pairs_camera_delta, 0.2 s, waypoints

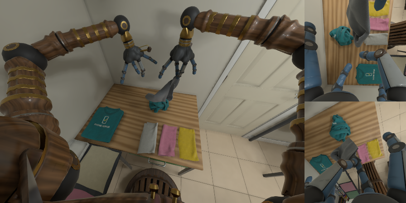R 164 -175 655, 0 65 76, 19 75 -64, 0, tips 0 -4 178, 115 0 177, -2 14 184, -116 0 177. L -84 -198 714, 25 67 70, 54 50 -67, 40, tips 0 31 179, 140 0 163, 0 -29 178, -142 0 161. Base. Head 11 49. Camera 1672, 0 -65 -76

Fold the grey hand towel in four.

R: position x=+0 y=+0 z=+0 thumb thumb_x=+0 thumb_y=+12 thumb_z=-7 index index_x=+1 index_y=+0 index_z=+0 middle middle_x=+2 middle_y=-29 middle_z=-17 ring ring_x=+0 ring_y=+0 ring_z=+0 | L: position x=-3 y=-2 z=-1 grip=+5 thumb thumb_x=+0 thumb_y=+2 thumb_z=+0 index index_x=+6 index_y=+0 index_z=-5 middle middle_x=+0 middle_y=-4 middle_z=+1 ring ring_x=-4 ring_y=+0 ring_z=-3
